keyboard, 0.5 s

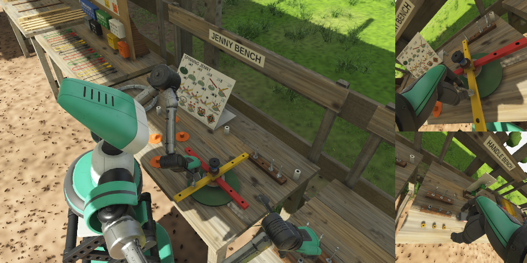R 280 798 376, 1 100 0, 95 0 31, 42, tips 15 7 125, 15 86 125, 6 43 74, -10 41 65, -21 39 59. L -15 943 755, 0 100 5, -61 4 -79, 1, tips 17 -34 124, 17 -54 126, 6 -45 62, -10 -43 56, -22 -42 51. Base. Camera 1081, 0 67 74, 100 0 0

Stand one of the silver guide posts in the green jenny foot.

R> x1 L> d1 f14 x1 thumb -1 1 0
